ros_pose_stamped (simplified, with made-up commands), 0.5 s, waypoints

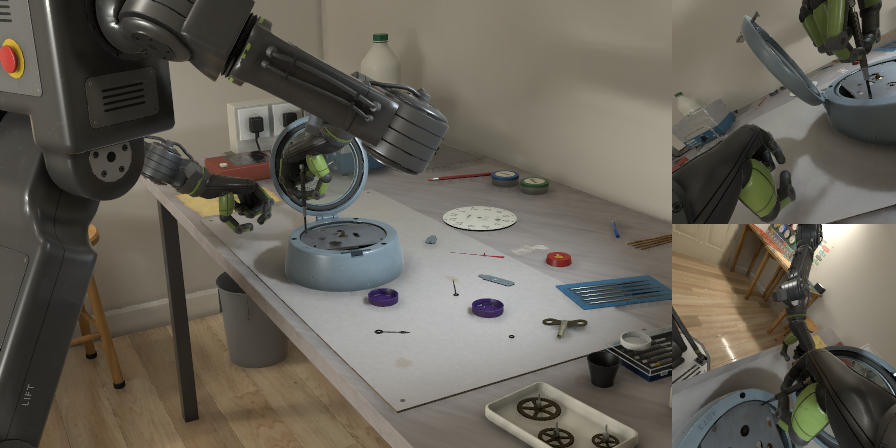R 414 -75 117, 0 8 -100, -6 100 8, 0, tips 17 35 106, 19 53 108, 6 45 62, -10 43 56, -22 42 50. L 449 78 26, 22 -29 -93, -91 29 -31, 3, tips 17 -34 107, 18 -60 107, 6 -43 74, -10 -40 66, -21 -39 59. Base. Camera -620 -997 554, 73 60 -33, 62 -78 -4
right_pose: {position: {x: 0.4135, y: -0.0746, z: 0.1172}, orientation: {x: 0.028, y: -0.999, z: -0.038, w: 0.001}}
right_gripper: {position: 0.0000}
right_thumb: {thumb_x: 0.0168, thumb_y: 0.0355, thumb_z: 0.1057}
right_index: {index_x: 0.0189, index_y: 0.0530, index_z: 0.1082}
right_middle: {middle_x: 0.0062, middle_y: 0.0446, middle_z: 0.0625}
right_ring: {ring_x: -0.0101, ring_y: 0.0433, ring_z: 0.0558}
right_little: {little_x: -0.0219, little_y: 0.0417, little_z: 0.0505}
left_pose: {position: {x: 0.4493, y: 0.0781, z: 0.0258}, orientation: {x: -0.566, y: 0.803, z: -0.187, w: 0.007}}
left_gripper: {position: 0.0026}
left_thumb: {thumb_x: 0.0174, thumb_y: -0.0339, thumb_z: 0.1066}
left_index: {index_x: 0.0183, index_y: -0.0597, index_z: 0.1074}
left_middle: {middle_x: 0.0061, middle_y: -0.0434, middle_z: 0.0742}
left_ring: {ring_x: -0.0100, ring_y: -0.0402, ring_z: 0.0662}
left_little: {little_x: -0.0214, little_y: -0.0393, little_z: 0.0594}
base: {forward: 0.0000, left: 0.0000, turn_left: 0.000}

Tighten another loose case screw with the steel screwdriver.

right_pose: {position: {x: 0.4156, y: -0.0765, z: 0.1142}, orientation: {x: -0.421, y: -0.906, z: -0.034, w: -0.018}}
right_gripper: {position: 0.0003}
right_thumb: {thumb_x: 0.0182, thumb_y: 0.0483, thumb_z: 0.0991}
right_index: {index_x: 0.0212, index_y: 0.0406, index_z: 0.1000}
right_ring: {ring_x: -0.0102, ring_y: 0.0435, ring_z: 0.0557}
right_little: {little_x: -0.0215, little_y: 0.0418, little_z: 0.0505}
left_pose: {position: {x: 0.4496, y: 0.0780, z: 0.0257}, orientation: {x: -0.566, y: 0.803, z: -0.187, w: 0.007}}
left_gripper: {position: 0.0029}
left_thumb: {thumb_x: 0.0173, thumb_y: -0.0337, thumb_z: 0.1067}
left_index: {index_x: 0.0182, index_y: -0.0598, index_z: 0.1075}
left_middle: {middle_x: 0.0060, middle_y: -0.0433, middle_z: 0.0734}
left_little: {little_x: -0.0211, little_y: -0.0393, little_z: 0.0595}
base: {forward: 0.0000, left: 0.0001, turn_left: 0.000}
